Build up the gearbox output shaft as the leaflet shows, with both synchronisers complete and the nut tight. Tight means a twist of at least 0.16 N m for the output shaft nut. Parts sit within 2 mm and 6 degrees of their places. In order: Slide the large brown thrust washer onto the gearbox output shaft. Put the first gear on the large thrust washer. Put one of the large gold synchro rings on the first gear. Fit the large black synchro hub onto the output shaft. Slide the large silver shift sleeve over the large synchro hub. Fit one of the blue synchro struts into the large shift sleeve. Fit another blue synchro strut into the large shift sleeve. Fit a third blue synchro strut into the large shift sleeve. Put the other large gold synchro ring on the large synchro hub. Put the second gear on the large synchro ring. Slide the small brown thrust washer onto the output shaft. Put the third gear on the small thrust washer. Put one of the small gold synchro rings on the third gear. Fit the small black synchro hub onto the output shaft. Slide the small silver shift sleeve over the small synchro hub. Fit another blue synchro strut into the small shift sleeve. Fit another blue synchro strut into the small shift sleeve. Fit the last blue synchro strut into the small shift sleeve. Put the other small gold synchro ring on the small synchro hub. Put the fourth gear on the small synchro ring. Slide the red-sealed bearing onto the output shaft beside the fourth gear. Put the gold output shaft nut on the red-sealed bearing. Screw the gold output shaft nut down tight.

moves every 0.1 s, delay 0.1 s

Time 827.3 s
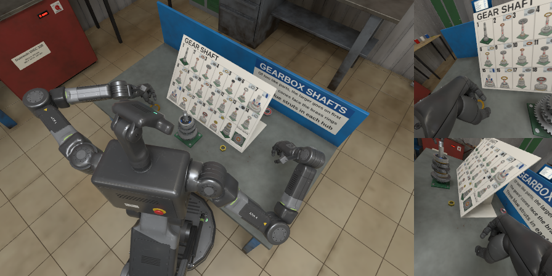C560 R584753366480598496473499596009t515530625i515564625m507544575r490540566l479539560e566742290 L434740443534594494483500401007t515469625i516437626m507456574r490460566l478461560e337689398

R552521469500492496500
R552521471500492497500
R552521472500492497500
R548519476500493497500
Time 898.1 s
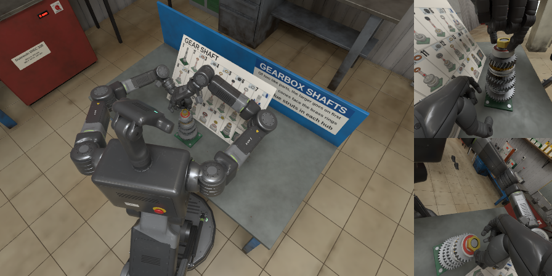C560 R472728420500600500400500500026t510517625i515572625m506543574r490540566l479539560e557706385 L464760439491586450402500518039t516490615i515416616m506456574r490460566l478461560e386711421

R505499475
R512499480t508510499
R516499493t506510499
R518500506t501503499
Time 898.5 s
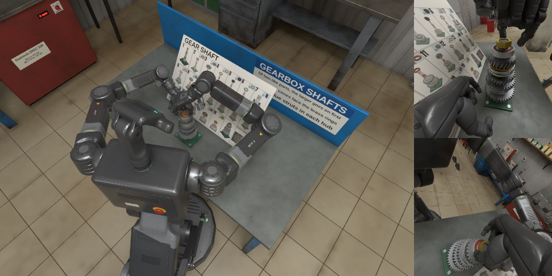C560 R476728413500600500400500500020t516523624i515572625m506543574r490540566l479539560e562707380 L464760439491586450402500518039t516490615i515416616m506456574r490460566l478461560e386711421

R513500518t499499500
R504499524
R495499524e489495512
R488500517i500491499
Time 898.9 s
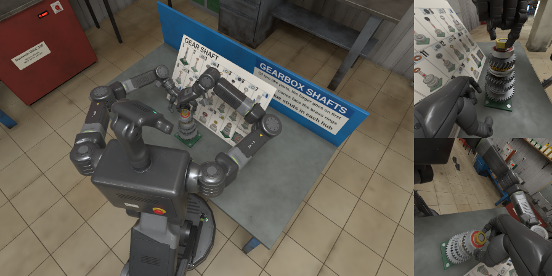C560 R478728421500600500400500500022t516522624i515576626m506543574r490540566l479539560e560707382 L464760439491586450402500518039t516490615i515416616m506456574r490460566l478461560e387711421

R482499504i500493499
R480498491i500499500
R486498480
R495499475
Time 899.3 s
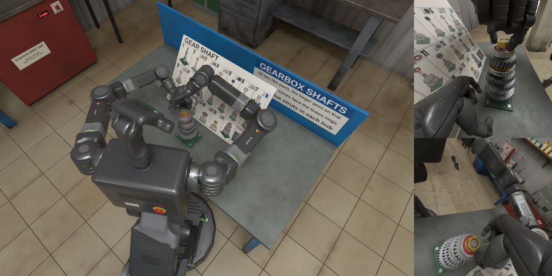C560 R472728420501600500400501500025t510517624i515571625m506543574r490540566l479539560e557706385 L464760439491586450402500518039t516490615i515416616m506456574r490460566l478461560e386711421

R505500475
R512500480t508510500
R517499493t506510500
R518499506t502503500
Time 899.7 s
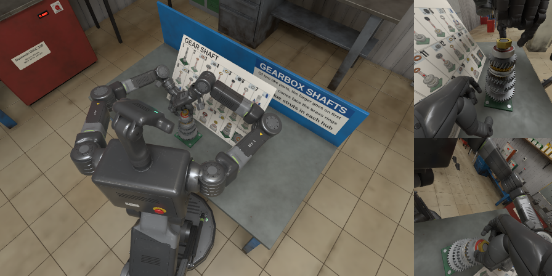C560 R476728413500600500400500500020t516523624i515572625m506543574r490540566l479539560e563707380 L464760439491586450402500518039t516490615i515416616m506456574r490460566l478461560e386711421

R512500518t499499500
R504500523
R495500524
R488500518i499491499
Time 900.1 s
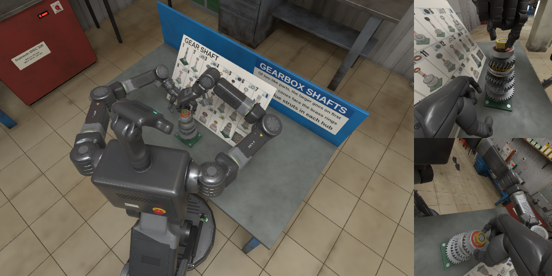C560 R478728421500600500400500500023t515522624i515576626m506543574r490540566l479539560e560707382 L464760439491586450402500518039t516490615i515416616m506456574r490460566l478461560e386711421

R482499504i500493499
R481498491i500499500e493496507
R486498480
R495499475
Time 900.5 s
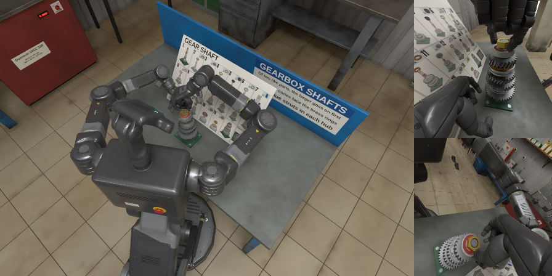C560 R472728420501600500400501500025t510517624i515572625m506543574r490540566l479539560e557706385 L464760439491586450402500518039t516490615i515416616m506456574r490460566l478461560e386711421

R505499474
R512499480t508509500
R516499493t506509500
R517500507t501503500
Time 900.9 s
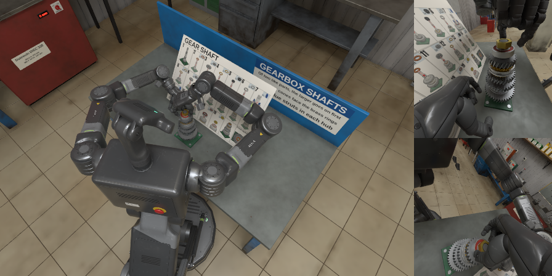C560 R476728413500600500400500500020t516522624i515572625m506543574r490540566l479539560e563707380 L464760439491586450402500518039t516490615i515416616m506456574r490460566l478461560e386711421

R513500518t499500500
R504500523t498498500
R495500524
R487500518i500491499
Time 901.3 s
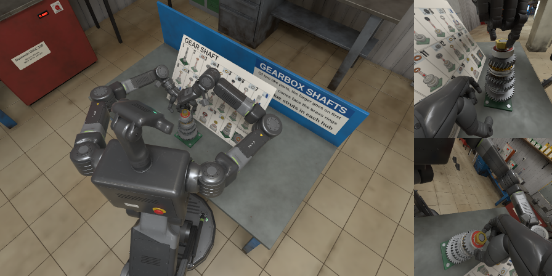C560 R478728421500600500400500500023t515522624i515576626m506543574r490540566l479539560e560707382 L464760439491586450402500518039t516490615i515416616m506456574r490460566l478461560e386711421

R482499504i500493499
R481498491i500498500
R487498480i500501500e501497499
R495499475
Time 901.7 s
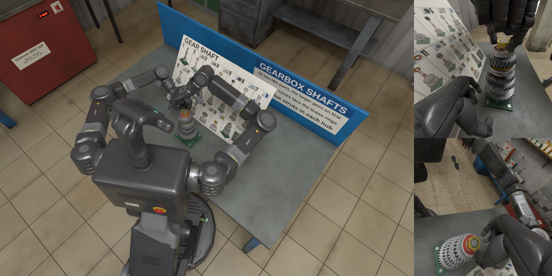C560 R472728420500600500400500500025t510517624i515571625m506543574r490540566l479539560e557706385 L464760439491586450402500518039t516490615i515416616m506456574r490460566l478461560e386711421

R505499475t506505500
R512499480t509509500
R517499493t506510499
R518499506t502503499
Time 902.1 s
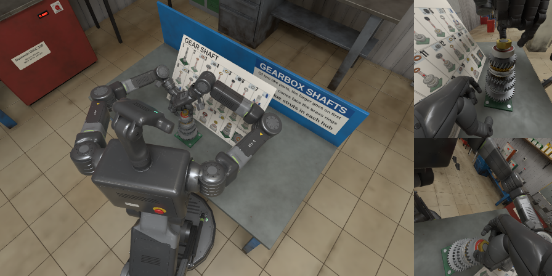C560 R476728413500600500400500500020t517522624i515572625m506543574r490540566l479539560e563707380 L464760439491586450402500518039t516490615i515416616m506456574r490460566l478461560e386711421

R512500518t499500500
R504500523t498498500
R495500524i499494500
R489500518t499499500i499491499
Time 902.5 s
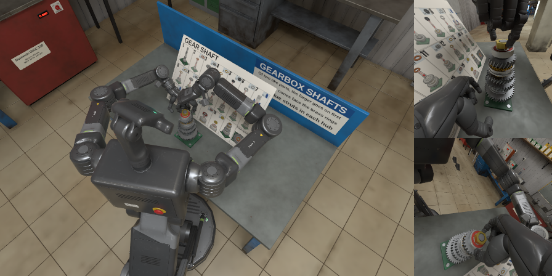C560 R478728421500600500400500500023t515522624i515576626m506543574r490540566l479539560e560707382 L464760439491586450402500518039t516490615i515416616m506456574r490460566l478461560e387711421

R489499509i500492499
Ri500499500
hold
hold
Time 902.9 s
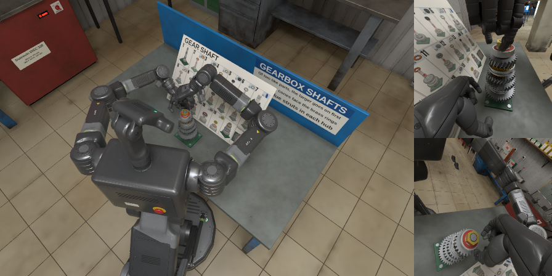C560 R475728423500600500400500500021t515522624i515571625m506543574r490540566l479539560e558707385 L464760439491586450402500518039t516490615i515416616m506456574r490460566l478461560e386711421

hold
R492499494
R486499488
R487499480
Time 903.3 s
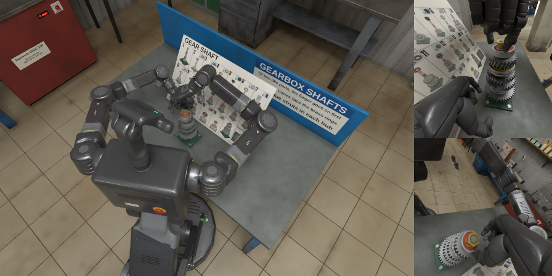C560 R473728421500600500400500500021t514521624i515572626m506543574r490540566l479539560e557707385 L464760439491586450402500518039t516490615i515416616m506456574r490460566l478461560e386711421

R494499476e508498494
R504500475
R512499480t508510500
R517499493t506510500
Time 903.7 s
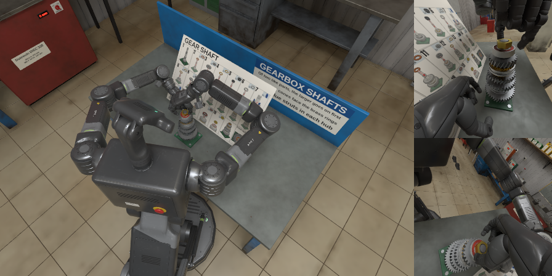C560 R474728413500600500400500500023t514520624i515572626m506543574r490540566l479539560e561706381 L464760439491586450402500518039t516490615i515416616m506456574r490460566l478461560e386711421

R518499507t502503500
R512500518t499499500
R504500523
R495500523
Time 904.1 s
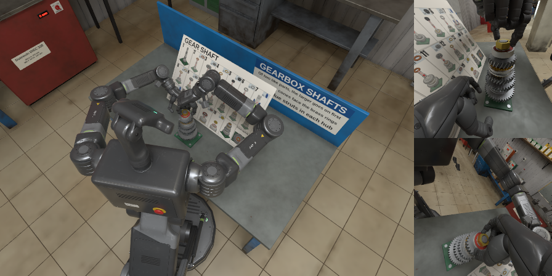C560 R478728418500600500400500500024t516522624i515579626m506543574r490540566l479539560e562707381 L464760439491586450402500518039t516490615i515416616m506456574r490460566l478461560e386711421

R487500518i499491499
R482499504i500493499
R481498491i500498500
R487498480i500501500
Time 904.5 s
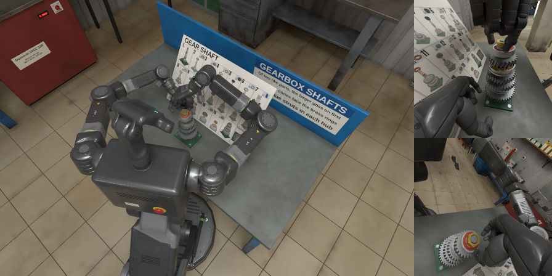C560 R473728421500600500400500500021t515521624i515571625m506543574r490540566l479539560e557707385 L464760439491586450402500518039t516490615i515416616m506456574r490460566l478461560e386711421

R494499475
R505500475
R512499480t508510500
R517499493t506510499
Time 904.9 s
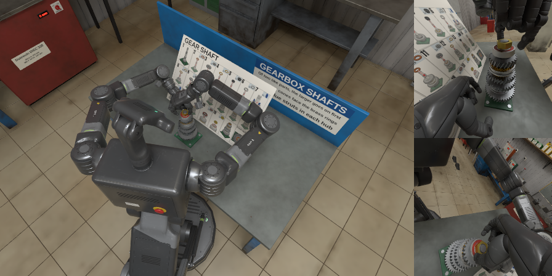C560 R474728413500600500400500500023t515520624i515572625m506543574r490540566l479539560e561707382 L464760439491586450402500518039t516490615i515416616m506456574r490460566l478461560e386711421

R518500506t502503500e508498492
R512500518t499499500
R504499524
R495500524
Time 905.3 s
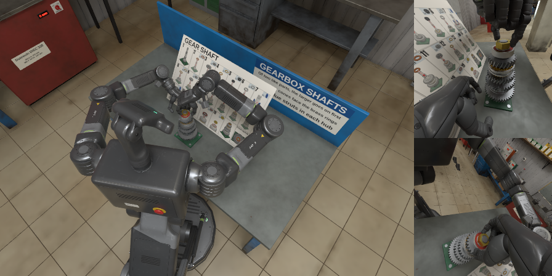C560 R478728418500600500400500500024t516522624i515579626m506543574r490540566l479539560e562707381 L464760439491586450402500518039t516490615i515416616m506456574r490460566l478461560e386711421

R487500517i500491499
R482499503i500492499
R481498491i500498500
R487498480i500501500
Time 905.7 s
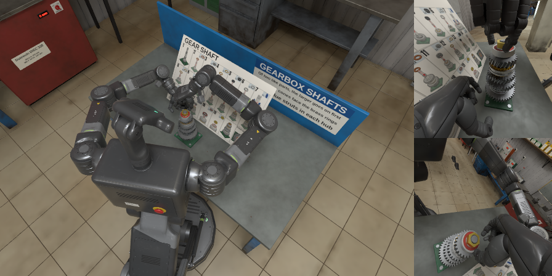C560 R473729421500600500400500500021t515521624i515570625m506543574r490540566l479539560e557707385 L464760439491586450402500518039t516490615i515416616m506456574r490460566l478461560e386711421

R494499475
R504499475
R512499480t508510500
R517499494t506510499
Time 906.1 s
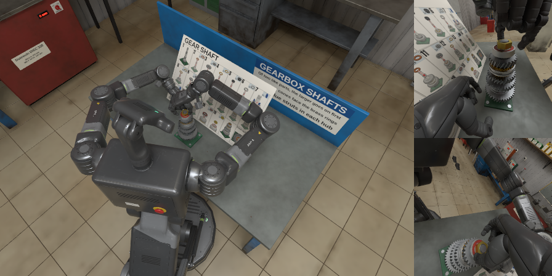C560 R474728413500600500400500500023t515520624i515572625m506543574r490540566l479539560e561707382 L464760439491586450402500518039t516490615i515416616m506456574r490460566l478461560e386711421

R518500507t502503500
R512500518t499499500e501497500
R504499523
R495499523
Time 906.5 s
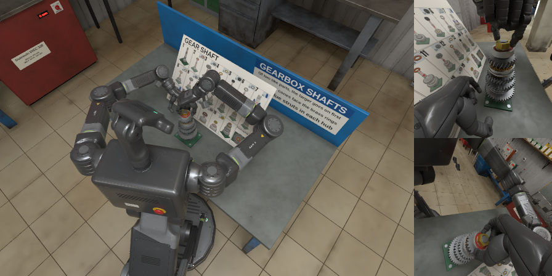C560 R478728418500600500400500500024t516522624i515579626m506543574r490540566l479539560e562707381 L464760439491586450402500518039t516490615i515416616m506456574r490460566l478461560e386711421

R488500517i499491499
R482499504i500493500
R481499491i500498500
R486499480i500501500
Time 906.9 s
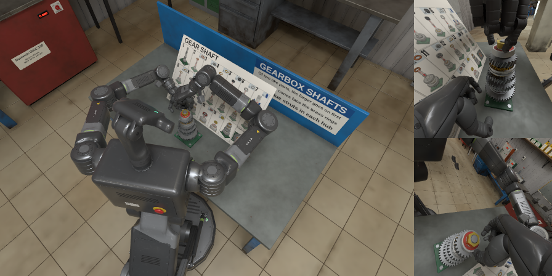C560 R473729421500600500400500500021t515521624i515571625m506543574r490540566l479539560e557706385 L464760439491586450402500518039t516490615i515416616m506456574r490460566l478461560e386711421

R495499474
R505499475
R512499480t508510500
R516499494t505509499
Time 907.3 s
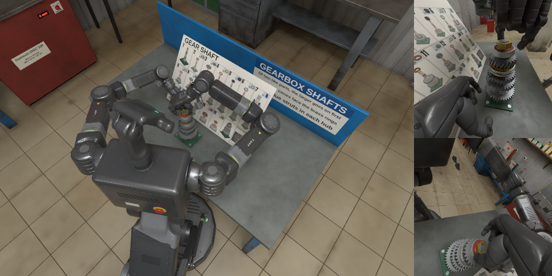C560 R474729413500600500400500500023t515520624i515572625m506543574r490540566l479539560e561707382 L464760439491586450402500518039t516490615i515416616m506456574r490460566l478461560e386711421

R517499507t501503500
R512500518t499499500
R504500523
R495500524i500494500
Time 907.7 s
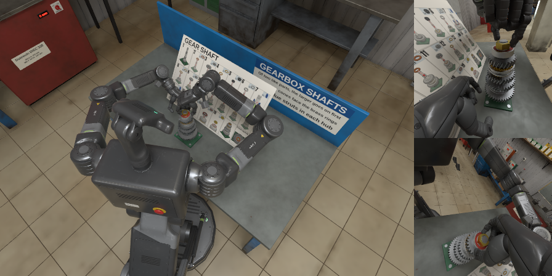C560 R478729418500600500400500500024t516522624i515579626m506543574r490540566l479539560e562708381 L464760439491586450402500518039t516490615i515416616m506456574r490460566l478461560e386711421

R489500518i500491499
R490499509i500493499
Ri500499500e497496503
hold
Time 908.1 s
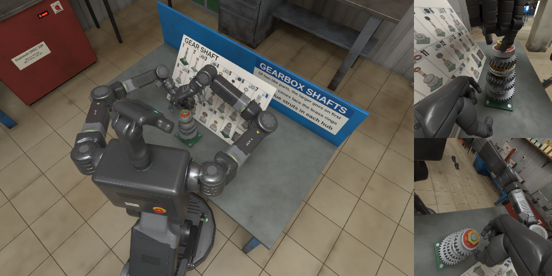C560 R475729423500600499400500500020t515522624i515571625m506543574r490540566l479539560e558707385 L464760439491586450402500518039t516490615i515416616m506456574r490460566l478461560e386711421

R499499498i500501500
hold
hold
R499499494
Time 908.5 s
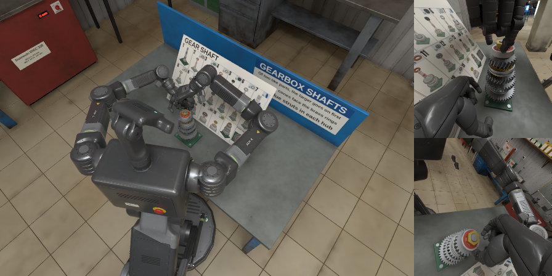C560 R475729423500600500400500500021t515522624i515572625m506543574r490540566l479539560e558707384 L464760439491586450402500518039t516490615i515416616m506456574r490460566l478461560e386711421

R499499488
R499499485
R499499486500501500500
R499499491500504500500
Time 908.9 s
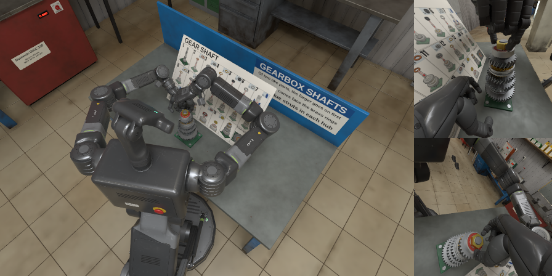C560 R475729418500600500400500501021t515522624i515572625m506543574r490540566l479539560e560707383 L464760439491586450402500518039t516490615i515416616m506456574r490460566l478461560e386711421

R499499496500507500500
hold
R499499499500502500500
hold
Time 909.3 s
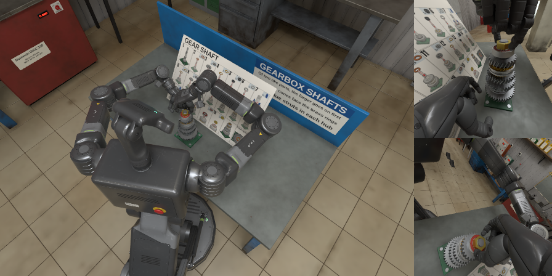C560 R475729418500600500400500507021t515522624i515572625m506543574r490540566l479539560e561707382 L464760439491586450402500518039t516490615i515416616m506456574r490460566l478461560e386711421

Rt500505500i500497500
R500499499
Ri500496500
Rt500499500i500497500
Ri500496500
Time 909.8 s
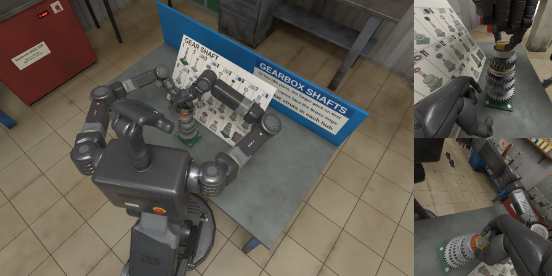C560 R475729418500600500400500507017t515523624i516567625m506543574r490540566l479539560e561707382 L464760439491586450402500518039t516490615i515416616m506456574r490460566l478461560e386711421

hold
Rt500501500i499500500
Rt501517496i502487496m500500499r500500499l500500499
Rt503532489i505472489m500500497r500500497l500500497
Rt504541482i506463481l501500497
Rt506539483m500500497r500500497
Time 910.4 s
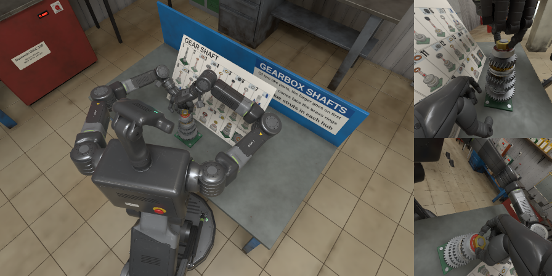C560 R475729418500600500400500507009t509528623i528562625m506543571r490540563l479539557e561707382 L464760439491586450402500518039t516490615i515416616m506456574r490460566l478461560e386711421

Rt513537483m500500497r500500497l501501497
Rt516538483m500500497
Rt516538483i503467483m500500497r500500497l500500498
Rt513536485i503470485m500500497r500501497l500500498
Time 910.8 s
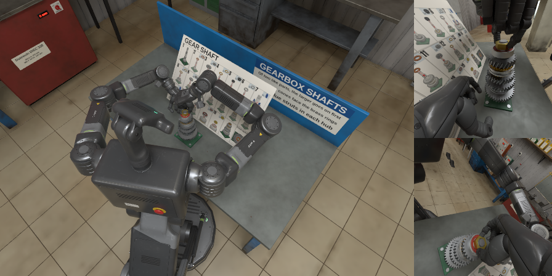C560 R475729418500600500400500507012t514526624i517564625m506543568r490540560l479540554e561707382 L464760439491586450402500518039t516490615i515416616m506456574r490460566l478461560e386711421

R499498499500502500500t509531488i503473489m500500497l500500498
R499498498500508500500t503528489i504476490m500500497r500501498l500501498
R499498498500515500500t501526491i504478492r500501498
R499498498500519500500t500524492i504479492m500501498l500501499
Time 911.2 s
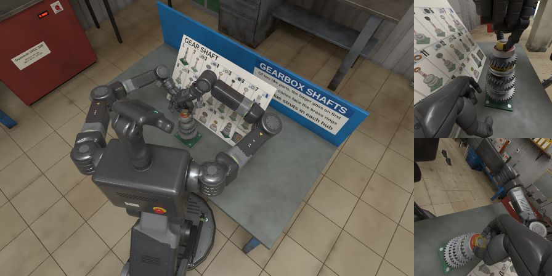C560 R475729418501600500401501517013t519527624i515565625m506543564r490541557l479540552e562706381 L464760439491586450402500518039t516490615i515416616m506456574r490460566l478461560e386711421

R499498498500520501500t500523492r499501499l500501499
R499499498500520501500m500501499r499501499
R498499498500521500500t502525492i503476491
R498498499500521500500t504529489i504472488l500501500e503491498
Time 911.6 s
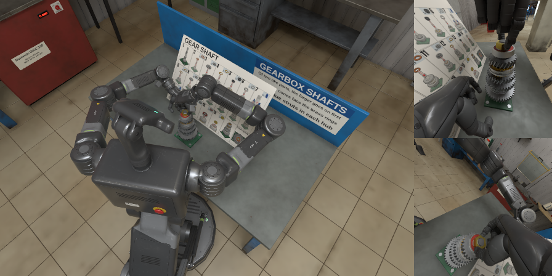C560 R475729418500600499410500543013t516527624i515565625m506545563r490542556l478541551e565705379 L464760439491586450402500518039t516490615i515416616m506456574r490460566l478461560e386711421

R499498499501521500500t504532488i505470487
R499498499501520500500i505471487
R498498498500520500500t505533486i503469485
R498498499500520500500t506534486i503467484
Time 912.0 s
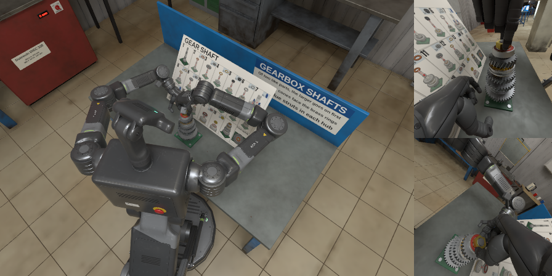C560 R475729418500600500425500567013t515527624i517565625m506545563r490543556l478542551e565702379 L464760439491586450402500518039t516490615i515416616m506456574r490460566l478461560e386711421

R498498499500521500500t507534486i504468485
R498498499500520500500
R498498499500520500500t507533486i504470486
R499498499500520500500t506531488i505472488
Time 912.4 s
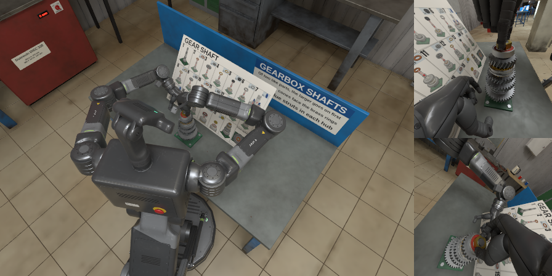C560 R475729418500600499447501585013t515527624i516565625m506545563r490543556l478542551e563700381 L464760439491586450402500518039t516490615i515416616m506456574r490460566l478461560e386711421

R499498499501520500500t506530489i504473489
R499498499501520500500t506529489i504474489
R498498499500521500500t507528490
R496498498500520499500t507534486i500467484
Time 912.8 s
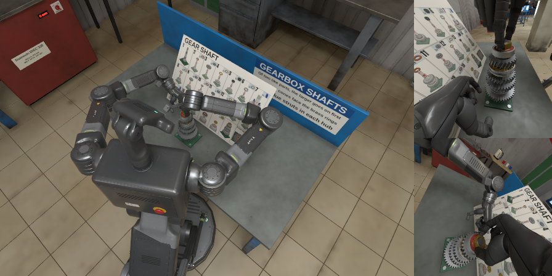C560 R475729418499600500472500596013t514527624i515565625m506545563r490543556l478542551e559699385 L464760439491586450402500518039t516490615i515416616m506456574r490460566l478461560e386711421

R499498499500520499500t510533487i506470487e485491512
R500498499500520500500t511531488i505472488
R500498499500520500500t512529489i504473489e487486510
R500498499500516499500t512528490i504474490
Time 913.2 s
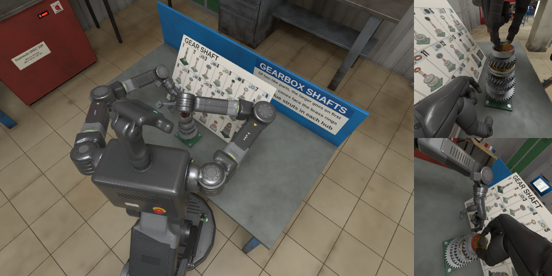C560 R475729418499600500499500600013t511527624i518565625m506545563r490543556l478542551e553695389 L464760439491586450402500518039t516490615i515416616m506456574r490460566l478461560e386711421

R499499499500494500500t513528490i502473489e504505497
Ri501473488
Rt515528490i503474489
Ri505475490
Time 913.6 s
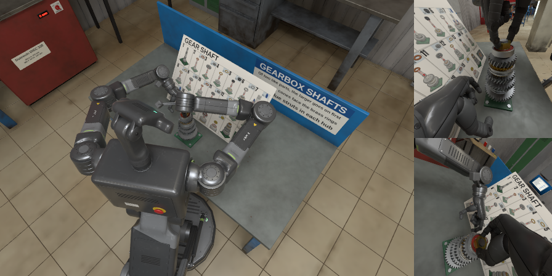C560 R475729418500600500493500600013t513527624i518565625m506545563r490543556l478542551e555696388 L464760439491586450402500518039t516490615i515416616m506456574r490460566l478461560e386711421

Rt513529489i502474489
Rt510538483i497464480
R496499498500503500500t510538482
R497499498500505500500t512540481i501462479
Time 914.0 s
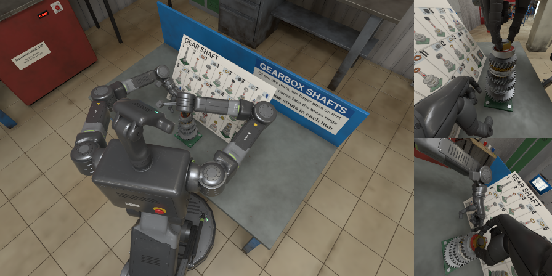C560 R475729418499600500494500600013t513527624i518565625m506545563r490543556l478542551e554696388 L464760439491586450402500518039t516490615i515416616m506456574r490460566l478461560e386711421

R499499499500506500500t515539482i504465483
R500499499500505500500t516538483i505467485
Rt516536484i504469486
R500499499500503500500t516533486i504471488
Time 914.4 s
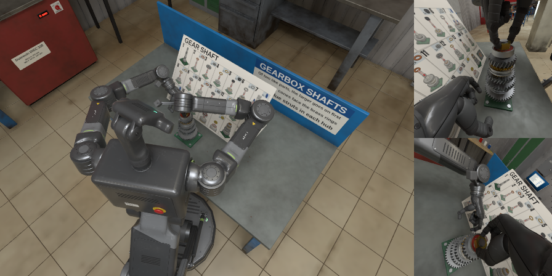C560 R475729418499600499499501600013t513527624i516565625m506545563r490543556l478542551e553696389 L464760439491586450402500518039t516490615i515416616m506456574r490460566l478461560e386711421

R499499499500500500500t516532487i504472488
R499499499
hold
hold
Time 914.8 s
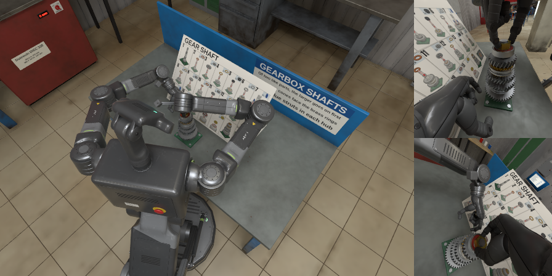C560 R475729418499600499498501600014t516526624i515565625m506545563r490543556l478542551e553696389 L464760439491586450402500518039t516490615i515416616m506456574r490460566l478461560e386711421

hold
Rt509524492i503480493
Rt503507499i501494499
Rt500499500i500501500
Rt500499500i500501500
Rt501499500i500501500
Rt501498500i500502500
Rt500495500i500504500m500499502r500499502l500499501
Rt499496500i500505500m500499506r500499504l501498503
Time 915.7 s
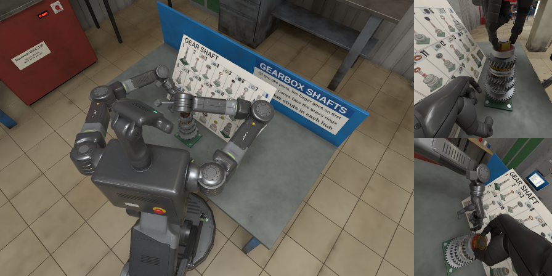C560 R475729418499600499499501600019t516523624i515569625m506545563r490543556l478542551e553696389 L464760439491586450402500518039t516490615i515416616m506456574r490460566l478461560e386711421

Rt499498500i500503500m500498507l501498506
Rt499501500i500501500m500499507r500499506l500499504
Ri500499500m500500505l500500502
Rm500501504r500499505l500500502
